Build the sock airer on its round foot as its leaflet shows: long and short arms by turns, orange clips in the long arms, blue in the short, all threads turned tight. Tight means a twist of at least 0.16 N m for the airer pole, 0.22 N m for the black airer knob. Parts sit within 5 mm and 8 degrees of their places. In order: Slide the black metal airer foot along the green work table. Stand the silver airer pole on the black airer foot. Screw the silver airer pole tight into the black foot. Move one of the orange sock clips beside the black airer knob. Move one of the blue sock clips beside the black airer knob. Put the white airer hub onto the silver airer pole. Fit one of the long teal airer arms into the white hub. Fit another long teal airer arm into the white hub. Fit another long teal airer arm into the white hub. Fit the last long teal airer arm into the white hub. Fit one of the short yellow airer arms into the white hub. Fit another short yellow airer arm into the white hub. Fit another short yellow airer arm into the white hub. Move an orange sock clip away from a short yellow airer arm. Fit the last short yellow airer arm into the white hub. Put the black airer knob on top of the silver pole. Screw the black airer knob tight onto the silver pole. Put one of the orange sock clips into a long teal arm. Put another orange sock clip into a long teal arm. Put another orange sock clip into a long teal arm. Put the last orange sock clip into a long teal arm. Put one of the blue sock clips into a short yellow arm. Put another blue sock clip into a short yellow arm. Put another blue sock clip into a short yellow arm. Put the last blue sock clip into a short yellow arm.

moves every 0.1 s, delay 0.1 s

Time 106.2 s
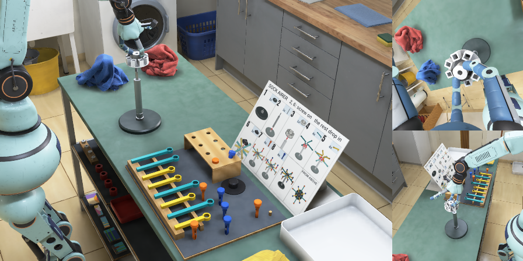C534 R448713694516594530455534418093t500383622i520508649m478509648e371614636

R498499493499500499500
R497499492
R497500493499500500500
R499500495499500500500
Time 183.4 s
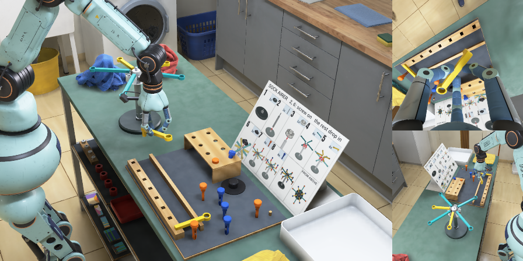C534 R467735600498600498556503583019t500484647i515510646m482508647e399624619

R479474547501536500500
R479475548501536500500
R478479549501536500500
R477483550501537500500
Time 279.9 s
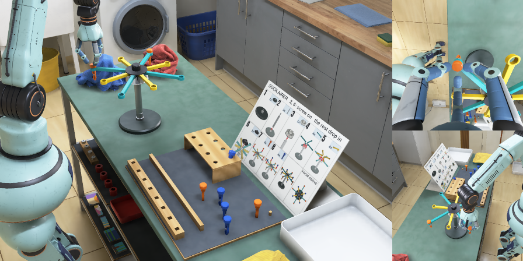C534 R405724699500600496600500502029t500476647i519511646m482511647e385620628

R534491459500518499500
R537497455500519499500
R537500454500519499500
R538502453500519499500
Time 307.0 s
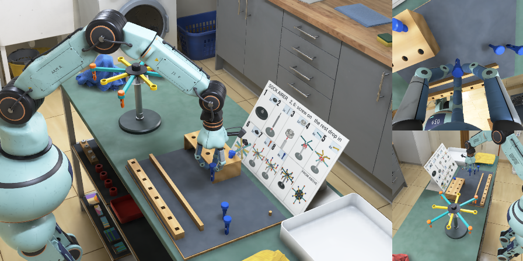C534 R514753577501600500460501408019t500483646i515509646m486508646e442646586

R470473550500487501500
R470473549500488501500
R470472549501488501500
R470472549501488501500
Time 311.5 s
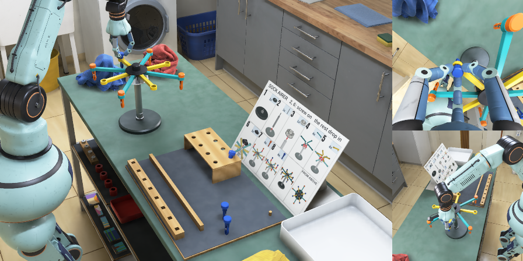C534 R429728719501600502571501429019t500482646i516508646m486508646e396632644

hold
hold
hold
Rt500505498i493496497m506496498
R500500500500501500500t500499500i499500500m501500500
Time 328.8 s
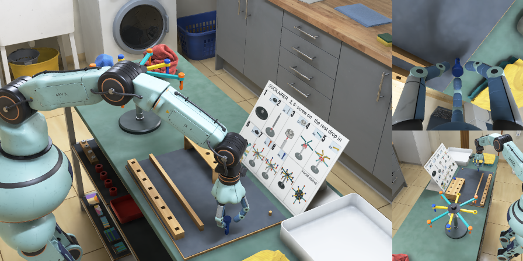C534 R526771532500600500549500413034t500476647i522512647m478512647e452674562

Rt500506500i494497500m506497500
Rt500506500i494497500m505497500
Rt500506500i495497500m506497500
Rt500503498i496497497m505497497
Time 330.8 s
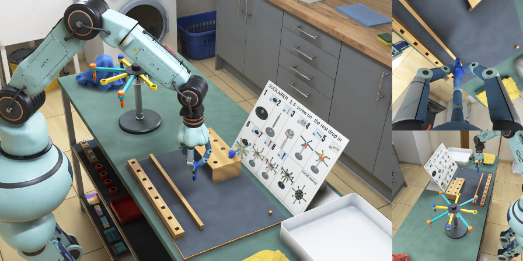C534 R499744566501600499576499435018t500484646i516509647m485508647e428633584

R466478545500487501500
R465477546501487501500
R465478545501487501500
R466478545501487501500
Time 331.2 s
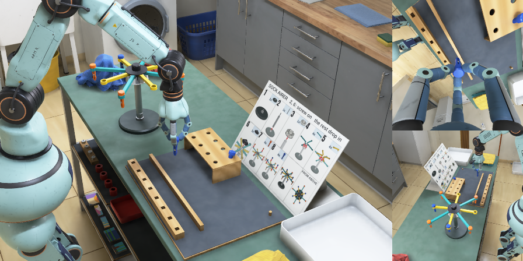C534 R484734586501600499587498451018t500484646i516509647m485508647e412622593

R466478546501487501500t500510496m515493492
R466477546501487501500
R465477546500487501500
R466478546500487501500
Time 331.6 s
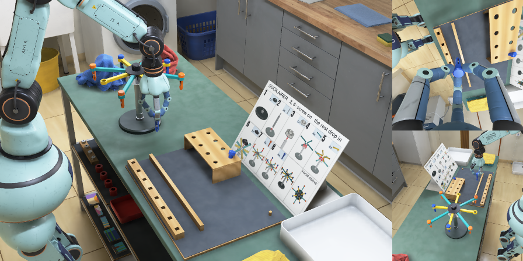C534 R469724606501600499595498469018t500484646i516509647m485508647e395615598

R465478546501487502500
R466478545501487502500
R465480547501487501500
R464484548501487501500
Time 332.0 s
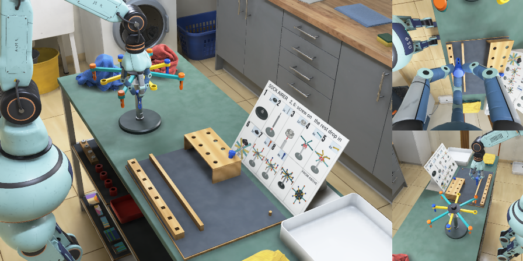C534 R454715625501600499599499488018t500484646i516509647m485509647e381612598

R463488548501487501500
R464493549501487501500
R464497549501488501500
R463499550501488501500
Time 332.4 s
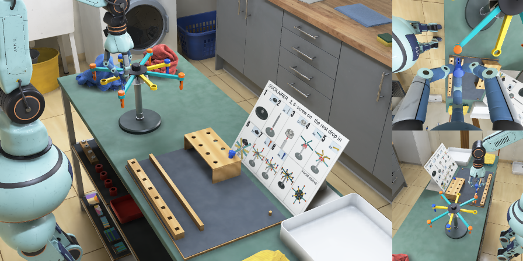C534 R438709646501600499600499508018t500484646i516509647m485509647e376611596

R463500549501487501500
R465502546501487501500
R474508535501490501500
R484512522501494501500
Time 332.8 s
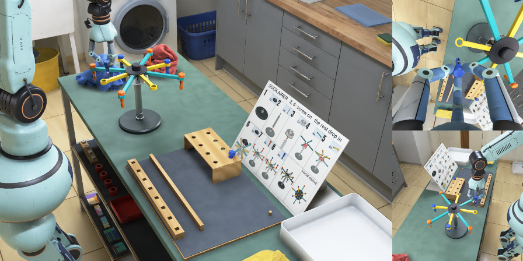C534 R422709666502600499596499527018t500484646i516509647m485509647e378612600

R493508512501497501500
hold
R500500501
hold
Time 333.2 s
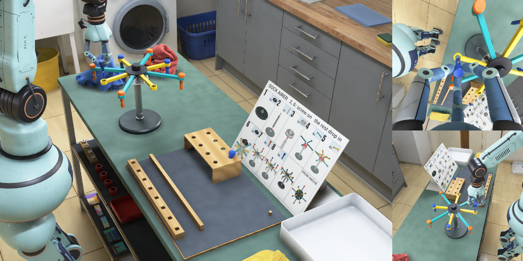C534 R418713672501600500595499532018t500484646i516509647m485509647e380612603

R500500500
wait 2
R500503499500500499500
R499507499500500498500
R499509499500500498500
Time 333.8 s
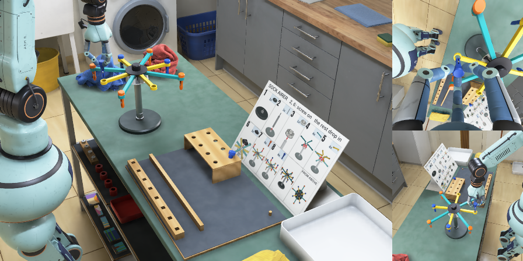C534 R418713672501600500595499532018t500484646i516509647m485509647e380612603

R500511500
R501514500
R500516500
R500517500
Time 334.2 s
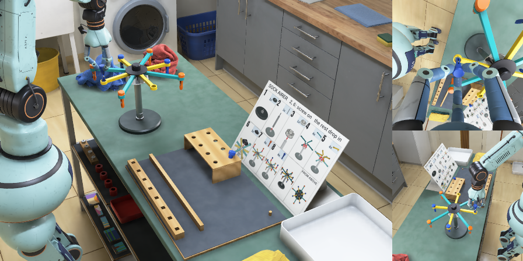C534 R418718672503600500595497532018t500484646i516509647m485509647e381613605

R500516500
R500515500
R500513500
R500512500
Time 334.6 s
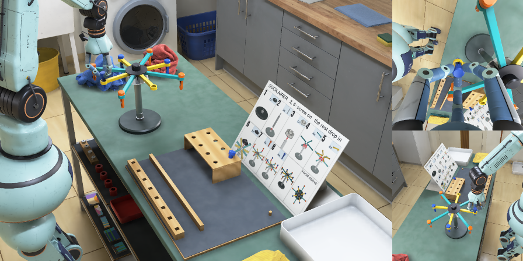C534 R418725672503600500595497532018t500484646i516509647m485509647e382614608

R500510500
hold
R500502499
hold
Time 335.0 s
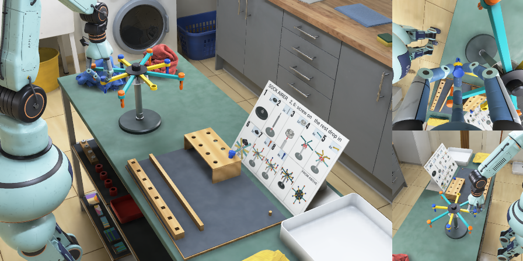C534 R418729672503600500595497532018t500484646i516509647m485509647e384614610

R500500500i485493492m515491491
Rt500507497i488495495m511493494
Rt500502499i496498498m504498498
Rt500499500i501500500m499501500
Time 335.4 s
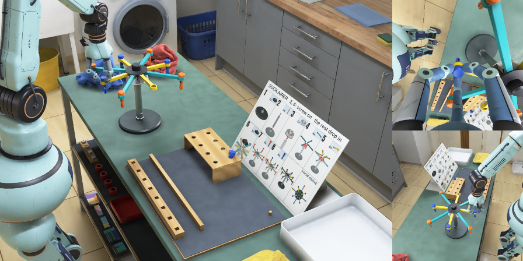C534 R418729672503600500595497532018t500484646i516509647m485508647e384614610

Rt500497500i503501500m498502500
R500498500t500495500i504502500m496503500
R502488499499500501500t500489500i508505500m492505500
R507478496499501501500t500492500i506504500m493504500
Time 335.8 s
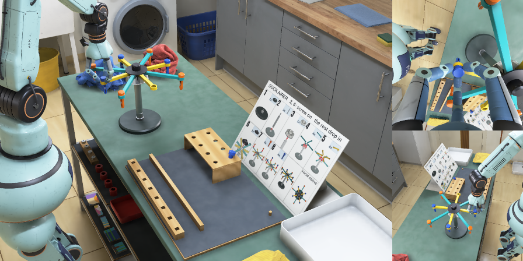C534 R418729672503600500595497532024t500481647i519510647m483510647e384614610

R523479488499506501500i503502500m496502500
R539485480499511502500
R550493475498514502500
R555498472498515501500
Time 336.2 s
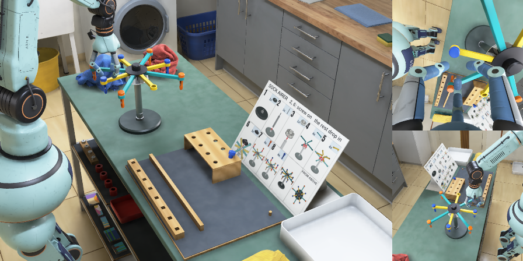C534 R427721667500600499597500524038t500473647i524514647m477513647e384614607

R556501471498514501500
R555503470498514501500
R555506471498515500500
R555509471497517500500
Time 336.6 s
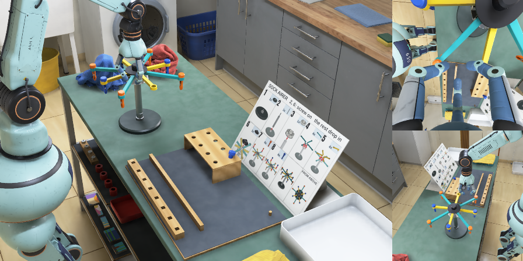C534 R451721654497600497600503502038t500473647i524514647m477513647e393616609

R555514471497517500500
R555518472497516500500
R554521472497515500500
R553522472497514500500
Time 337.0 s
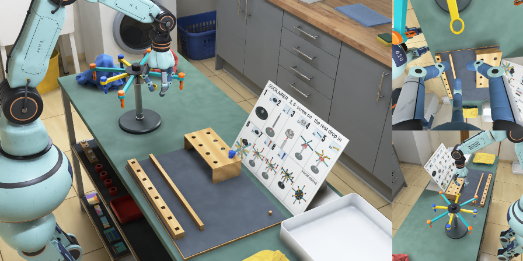C534 R475726642494600494597505478038t500473647i524514647m477513647e409623612

R553523472497514499500
R552523473497515499500
R552523473497515500500
R552523473497515500500
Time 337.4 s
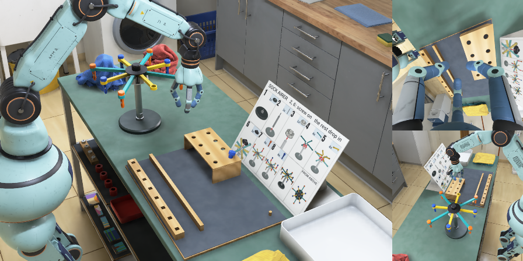C534 R497736629491599492590504456038t500473647i524514647m477513647e428635612

R552523473497515499500
R553523473497515499500
R551524474497514499500
R548525475497513499500
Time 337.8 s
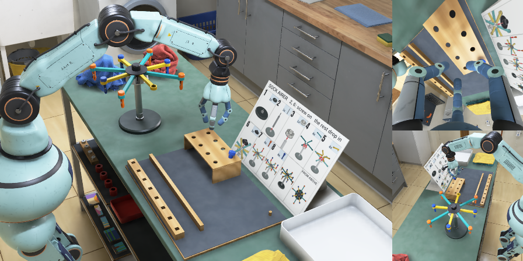C534 R520745618488599490578503437038t500473647i524514647m477513647e446655608

R534526482497509500500
R518525491498505500500
R507515497
R502505500
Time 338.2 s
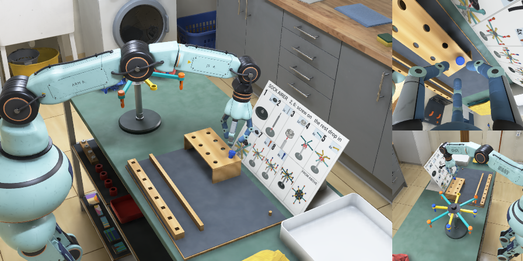C534 R535755610486598489568501426038t500473647i524514647m477513647e458680605

R501501501499500500500
hold
R500501500500500500500
hold
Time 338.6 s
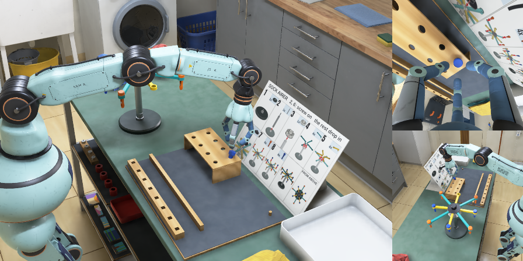C534 R535757610486598488567500426038t500473647i524514647m477513647e459683605

hold
hold
R499508499
R498516497
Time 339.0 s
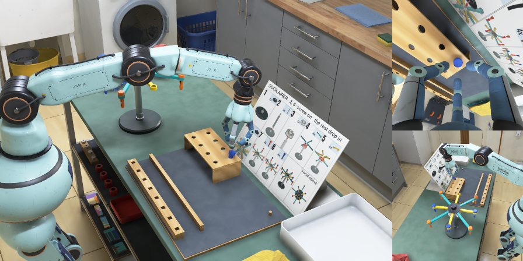C534 R535757609486598488567500426038t500473647i524514647m477513647e459682605

R497518496
R497515497
R499510499
R500506500
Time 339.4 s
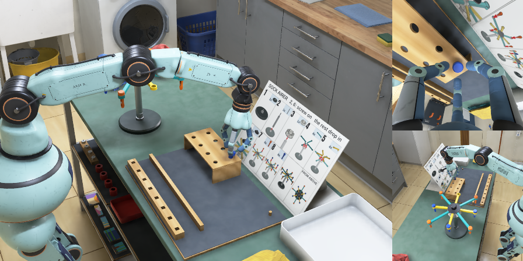C534 R534764608486598488567500426038t500473647i524514647m477513647e459682605

R500503500
hold
hold
hold
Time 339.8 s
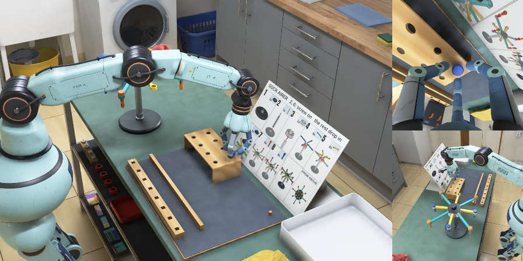C534 R534765608486598488567500426038t500473647i524514647m477513647e459683605

Rt500505500i495497500m505497500
R500500500500501500500
Rt500505500i495497500m505497500
R500500500500500500500t500505500i495497500m505497500
Rt500505500i495497500m505497500
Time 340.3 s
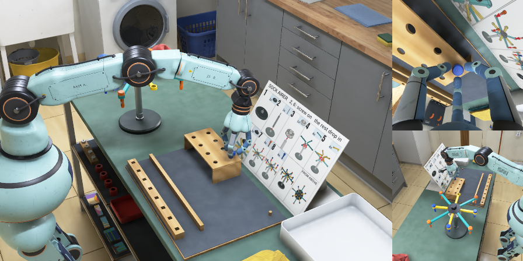C534 R534765608486598488567500426029t500478647i519511647m481511647e459683605

Rt500505500i495497500m505497500
Rt500501500i499500500m506497500
Rm503498499
Rt500505497i493495496m506497496
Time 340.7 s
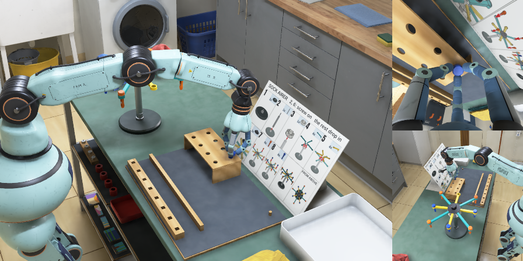C534 R534765608486598488567500426021t500481647i517510648m485508648e459683605

Rt500509496i488492494m509495494
Rt500510496i487493494m510495494
Rt500509497i489493495
R500499500501500499500t500508497
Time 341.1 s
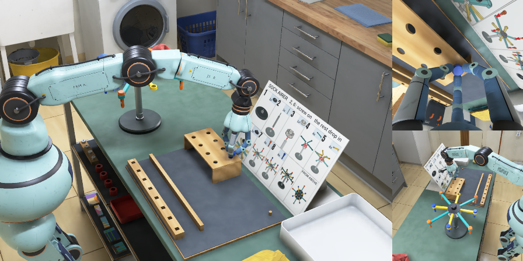C534 R534765608486598488567500426018t500482646i516509647m487508646e459683605

R500494500504500495500
R500488499507500491500
R499482498510500489500t500509496i490493494m511494494
R497482497511500489500t500502500i497499499m504498499
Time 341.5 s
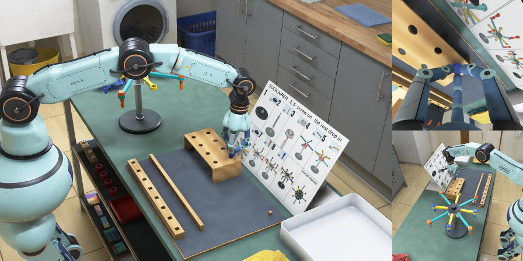C534 R534763608493600494567500426005t500488645i509505644m492505644e456673603

R496480496510500488500t500501500i497499499m503498499
R496484496508500491500t500499503i502502504m498502504
R498491498504500496500t500500502i501502503m498501503
Rt500501502i500501503m499501503
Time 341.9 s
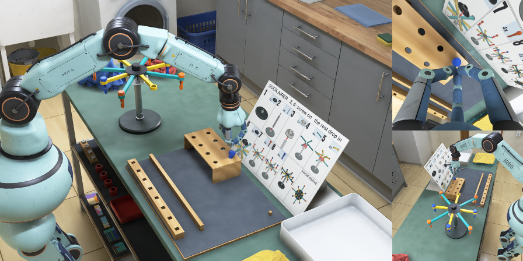C534 R533755607510599508567500426002t500490645i508503644m494503644e449656598

R501501500500500500500t500504501i497499501m502499501
Rt500504500i496498500m503498500
Rt500505500i495497500m504498500
Rt500503498i496498498m504498498
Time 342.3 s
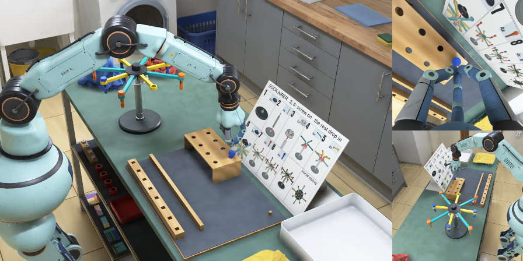C534 R533755607510599509567500426001t500492647i507504647m493504647e448656598

Rt500500499i499500498m501500498
Rt500491499i507504499m493504499
Rt500483500i515508500m485508500
Rt500483500i516509500m484509500
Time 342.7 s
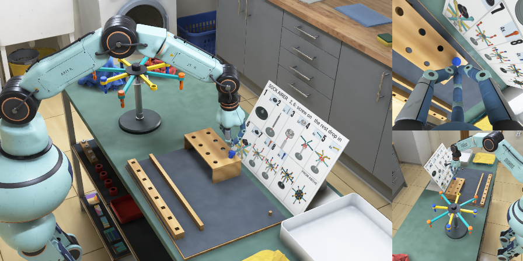C534 R533755607510599509567500426003t500490647i508505646m492505646e448656598

R501502501498499502500
R502504502494498506500
R502506503492497508500
R502507504492496508500
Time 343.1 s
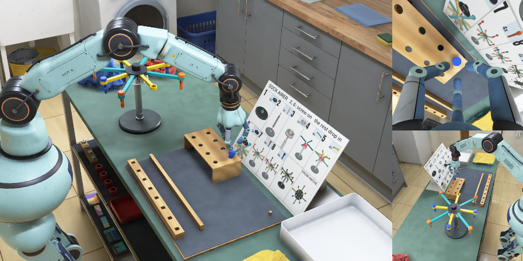C534 R534756607506600505568500427037t500474647i523513647m477513646e450659599

R502507503492496508500
R503507503492497508500
R503507504492497508500
R503507503492496508500
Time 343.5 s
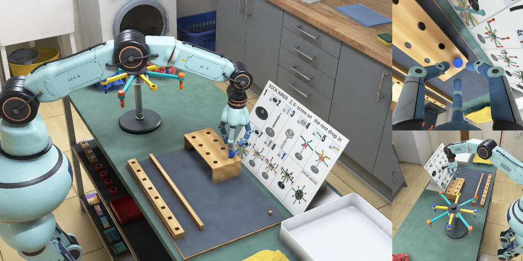C534 R534758608494600493572500431038t500473647i524513647m476514646e455671603

R501505502494497506500
R500502501
hold
hold
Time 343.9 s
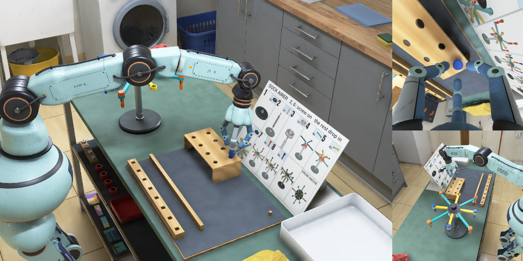C534 R535760609486598485575500434038t500473647i524513647m476514646e459683606

R500507499
R500512498
R499513498
R498510499
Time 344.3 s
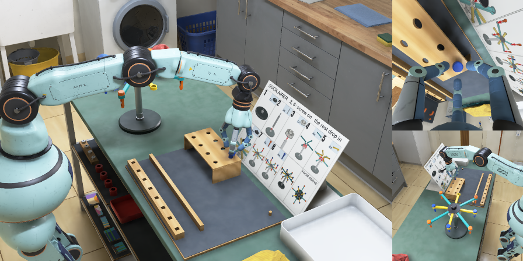C534 R535763609486598484575500434038t500473647i524513647m476514646e459684606

R499507499
R500504499
hold
hold
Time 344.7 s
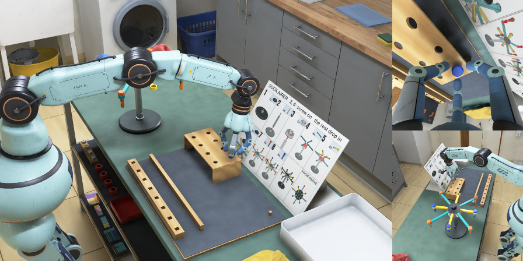C534 R534766608486598485575500434038t500473647i524513647m476514646e459685606

hold
R500500500500501500500t500505500i496498500m504498500
hold
Rt500505500i496498500
Rt500505500i496498500m504498500
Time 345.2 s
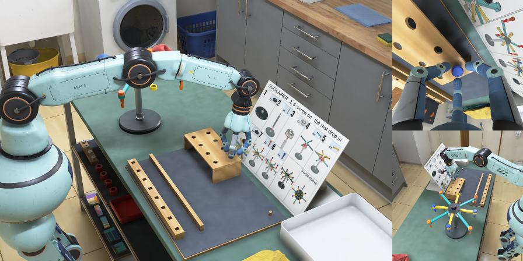C534 R534766608486598485574500433032t500477647i521512647m479512646e459685606

Rt500505500i496498500m504498500
Rt500505500i496498500
Rt500501500i496497500m504498500
Rt500499500i500499500m504498500
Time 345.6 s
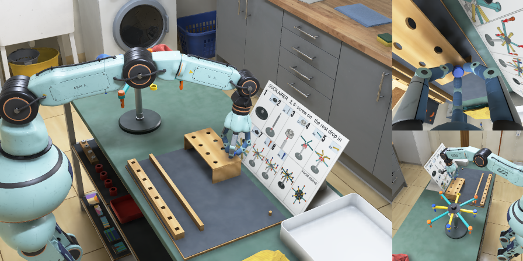C534 R534766608486598485574500433023t500482647i518510647m483510646e459685606

Rm504498500
Rt500507498i493497497m504497498
Rt500511496i488494494m508495495
Rt500512495i486493493m510494494
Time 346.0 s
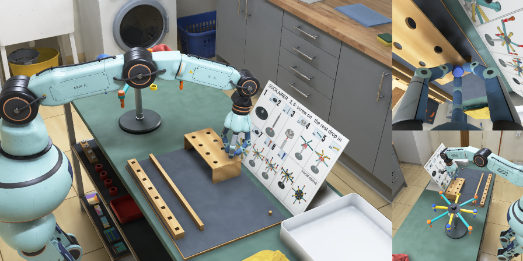C534 R534766608486598485574500433022t500481647i517509647m485509647e459685606

R500500500501499499500t500510496i488493494
R499500499504499496500
R498499498507500492500t500509496
R498499497509500490500
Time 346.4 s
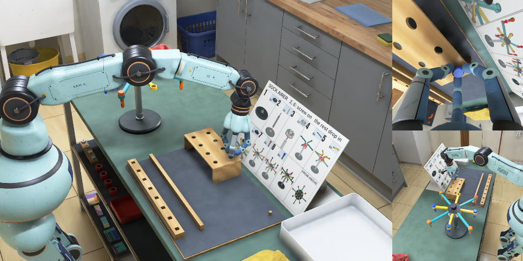C534 R534767608488598487575500434019t500483647i516510646m484509646e458681605

R497499497510500490500
R497500497509500491500
R498500497509500491500
R498499497509500490500
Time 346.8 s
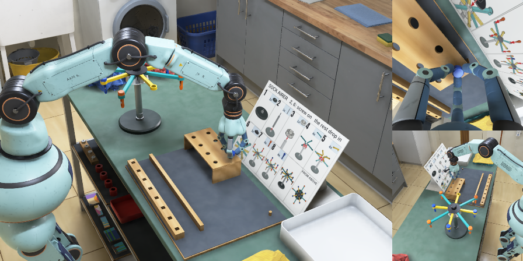C534 R533766607503600501575498433019t500483647i516510646m485509646e453666601

R498499497509501491500i490492495
R499499498506500495500t500511495i488491494m512493494
R500500499502500498500t500509496i489493495m511494495
hold
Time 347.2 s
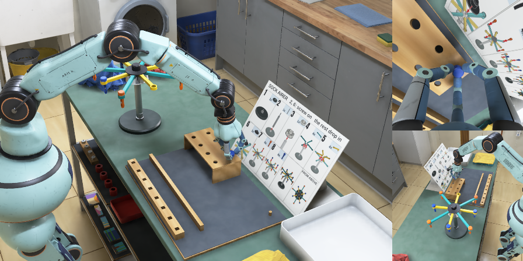C534 R532766607514598513574498433019t500483647i516509646m485509646e450658597

hold
hold
R500496499m511494494
R500492499
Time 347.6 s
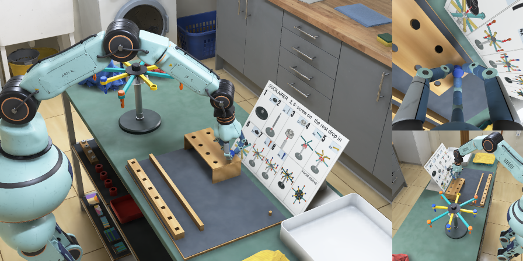C534 R532766607515598513574497433019t500483647i516509647m485509646e450658597

R500488499
R500485500
R500479500
R500474500
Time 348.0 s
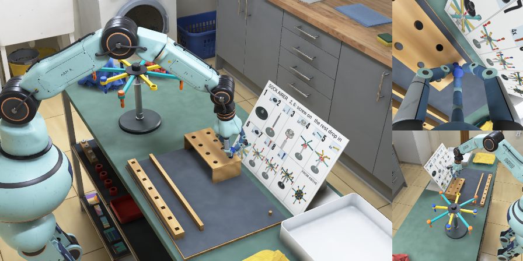C534 R533761606515598513574497433019t500483647i516509647m485509646e448655597

R500474500
R500479500
R500488500
hold
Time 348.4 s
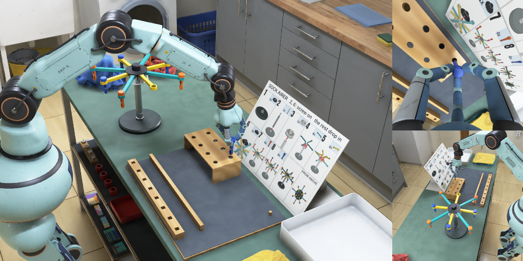C534 R532751606515598513574497433019t500483647i516509647m485509646e445651597

hold
hold
hold
R499488501
R495477504501499501500
